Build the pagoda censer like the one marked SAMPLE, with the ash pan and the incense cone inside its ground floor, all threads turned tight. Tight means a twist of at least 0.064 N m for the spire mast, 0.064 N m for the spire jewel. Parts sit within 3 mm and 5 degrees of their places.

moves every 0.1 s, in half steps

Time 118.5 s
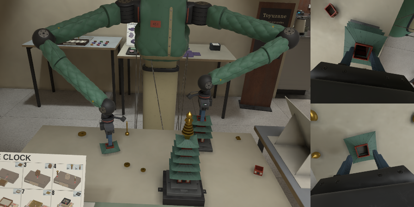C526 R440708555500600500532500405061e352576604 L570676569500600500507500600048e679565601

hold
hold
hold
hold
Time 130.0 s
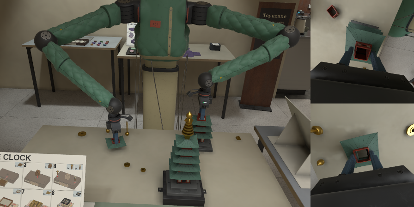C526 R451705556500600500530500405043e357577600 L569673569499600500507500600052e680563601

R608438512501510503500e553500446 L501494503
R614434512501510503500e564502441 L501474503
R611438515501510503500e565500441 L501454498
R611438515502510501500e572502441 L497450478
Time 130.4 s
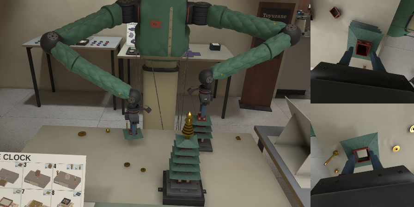C526 R476692559498600501522502402043e368576588 L570666568499600500507500600052e681561602

R609438513502510501500e576502443 L493456451
R609438513501510503500e580498442 L487472416
R612438511501510503500e586496442 L483480383
R609440513502510501500e589498447 L485486373
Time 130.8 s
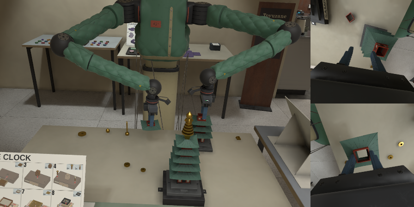C526 R501679561496600503514503401043e385575576 L567661547499600501507500600052e676557595

R611438513502510501500e592498450 L483490370
R609440515501510503500e595496453 L483492377
R611438515502510501500e598494456 L485492379
R610440517502510501500e599494461 L487496397
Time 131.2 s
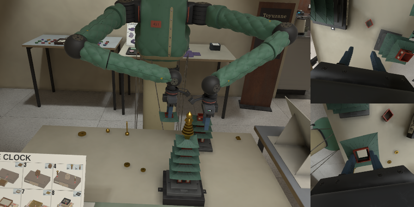C526 R526666564495600505506505400043e406574565 L565660519499600501507499600052e665556584

R615438516500510500500e604496465 L486498413
R613444514499510502500e611496469 L493506445
R615446514501510503500e612496473 L495512469
R611452515502510501500e609500481 L497508491
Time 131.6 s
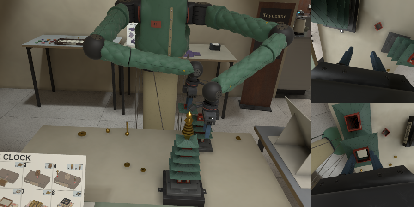C526 R552655567494600506498506400043e430572558 L563662508499600501507499600052e658557578

R609458515502510501500e606500486 L496500499499500497500
R587480511e589508493
R564504510500504500500e570520500 L497496503
R532534506e541532505
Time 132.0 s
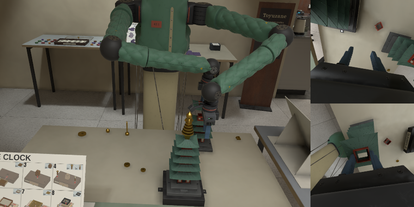C526 R570653569493599507493507400043e449573556 L563662508500600500507500600052e656557577

R508550502e516536507
R497546501e508532507
R496532501
R499514504
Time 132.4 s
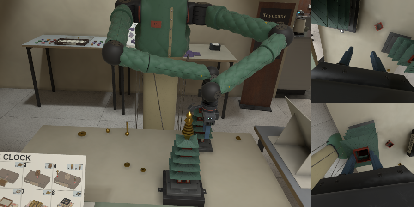C526 R570663569493599507494507400043e452578557 L563662507500600500507500600052e656557577

hold
R499496502
hold
hold
hold
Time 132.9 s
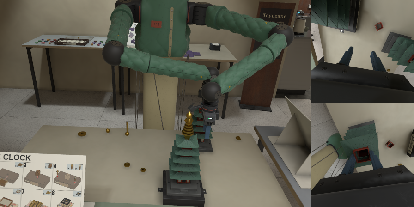C526 R570663569493600507494507400043e452579557 L563662508500600500507500600052e657557578

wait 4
R497494503 L497496503
hold
hold
hold
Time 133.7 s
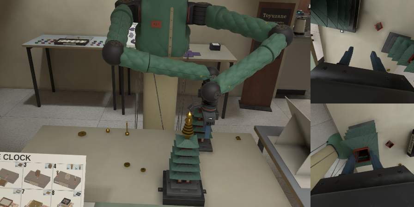C526 R570663569493600507494507400043e452578557 L563662508500600500507500600052e656557577

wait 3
R497498501
R497504503
R497506503
R497504503
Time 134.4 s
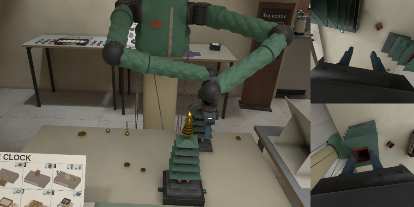C526 R570665569493600507494507400043e452579558 L563662508500600500507500600052e656557578

R497502503
R496500505499502497500
R497498503496502494500
R497498503492500493500
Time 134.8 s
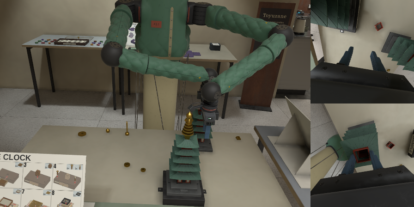C526 R570666569496600505493505400043e450580558 L563662508500600500507500600052e656557577

R497500503490498492500
R497500503492500493500
R499500504
hold
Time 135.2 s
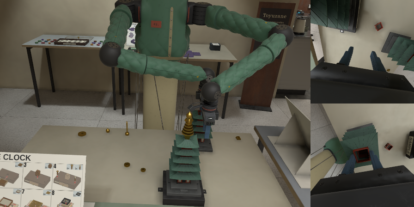C526 R570666569500600500493500400043e448581558 L563662508500600500507500600052e656557578

R497496501
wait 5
R499498504500500500511
hold
hold
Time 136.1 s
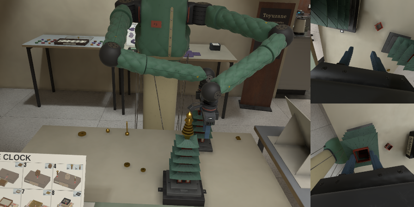C526 R570666569500600500493500400043e448581558 L563662508500600500507500600052e656557577

hold
R497494501
R497476501
R497452501
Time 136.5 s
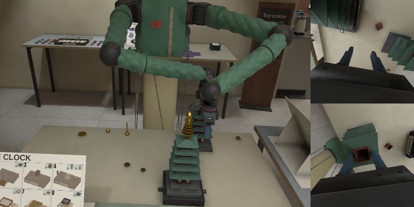C526 R570665569500600500493500400054e448580558 L563662508500600500507500600052e656557578

R490442499
R480444496500500500482
R459462484
R432480471e438484503
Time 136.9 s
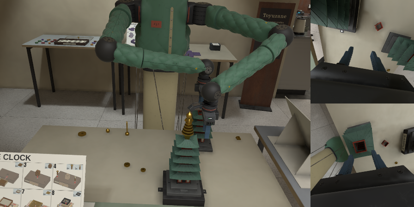C526 R565654567500600500493500400054e442574557 L563662508500600500507500600052e656557577

R404500460e413488509
R387514453500498500500e400492516 L497498503
R380522450 L492512512500506500500
R380524448 L484532524500514500500
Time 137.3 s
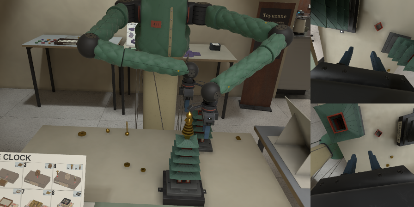C526 R542657557500600500494500400036e420571560 L562664508500600500508500600052e656558577

R382526449 L473556537500528500500
R386528450500498500500e412500532 L466574546500542500500e468542483
R384532449e417498534 L460582550500550500500e461544479
R382532449e421502537 L457584553498554499500e458548480
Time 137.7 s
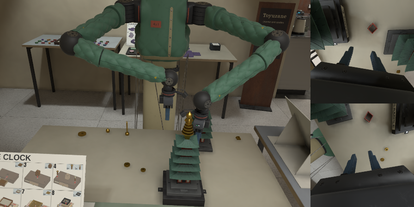C526 R516664545500600501495501400036e398570568 L555679518500600501537499593052e652565575

R383530451e426504539 L460582552498552499500e459552483
R380532450499498502500e431504538 L462586553500552500500e457550484
R383534451e440506537 L467578544499542502500e455548483
R382534449498498499500e443508538 L472572539500530500500
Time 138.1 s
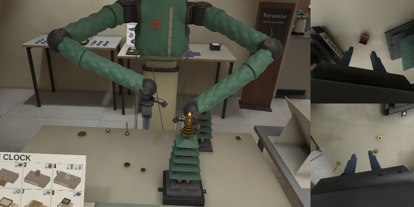C526 R490671533499600501496501400036e381570577 L547699528500600500569500573052e644575572

R386532450e450508536 L484552522500516500500
R384534449e457510534 L495538509
R384536449e465512531 L499520502
R383536451499498502500e473512525
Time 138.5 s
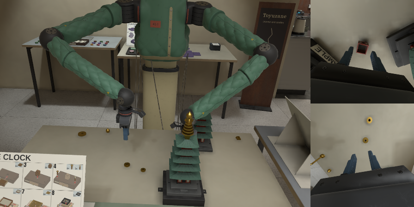C526 R464680522500600500497500400036e369571586 L545708531500600500574500568052e641580571

R386532450e478514522
R388532451e484514518
R384534449500500500500e489518515
R388534451500498500500e498522508
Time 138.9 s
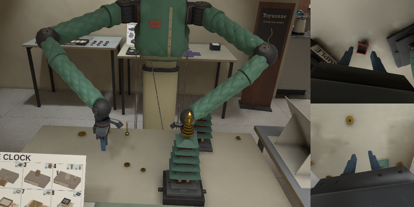C526 R439688510500600501498501400036e362572592 L545708531500600500574500568052e641580571

R386534450e499524508
R386534450e505526504
R390534451e514530496
R395534453497498501500e520534492
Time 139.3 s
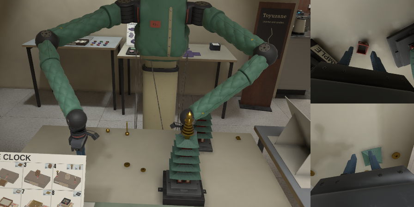C526 R413697499500600501499501400036e361576595 L545708531500600500574500568052e641580571

R414530461e526534485
R437528473
R467526485
R490526497
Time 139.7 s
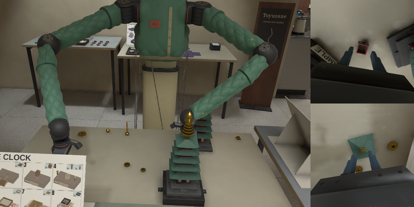C526 R398704492500600500499500400036e363581595 L545708531500600500574500568052e641580571

R501516503
R502502501
hold
R503496503
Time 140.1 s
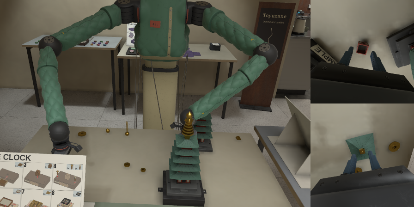C526 R398707492500600500499500400036e364583595 L545708531500600500574500568052e641580571

hold
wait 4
R504494501 L504498501
hold
R504494501 L504498501
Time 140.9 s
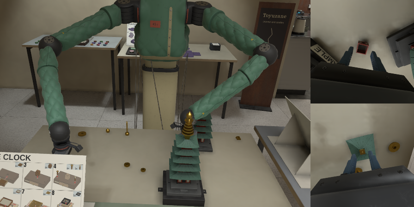C526 R398707492500600500499500400036e364583595 L545708531500600500574500568052e641580572

hold
hold
R501512503 L502514501500504500500
R499526502500498500500 L504528501
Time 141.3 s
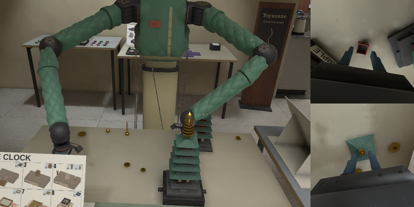C526 R398709492500600500500500400036e364583594 L545710530500600501575499567052e640581571

R499530502 L504532501500504500500
R501524503 L502524501
R501512503 L503514503
R499502502500500500472 L503504503497500501472
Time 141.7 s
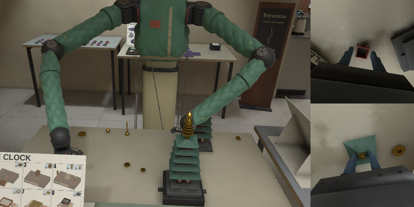C526 R398714491500600500500500400036e367587594 L546715530500600500576500566052e639584572

R501498503
L502498501500500500500
hold
hold
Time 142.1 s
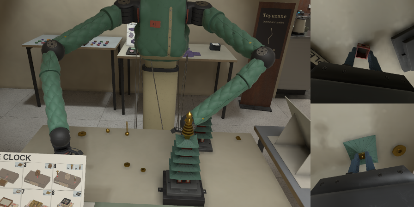C526 R398714492500600500500500400017e367588594 L546715530500600500576500566035e639584572

hold
L501494503
L501472503
L501444503500496500500
L501410503499488502500e520458498
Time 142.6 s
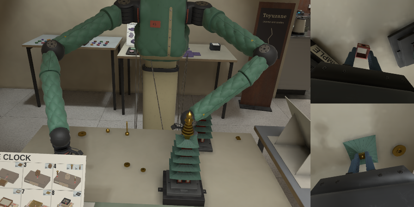C526 R398714492500600500500500400017e367588594 L546707530500600500574500568035e641581572

Re522508484 L501384504499480504500e529444501
L504368506501474504500e534442507
L507366511501470504500e538442512
L513376523501468504500
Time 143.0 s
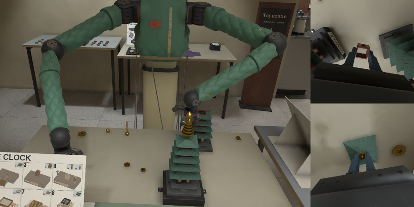C526 R398714492500600500500500400017e367587593 L546679532497600498558503581035e651567575

L522380537501468504500
L533392553501468504500
L545402569501468504500e565460551
L553412583499468504500e571462561
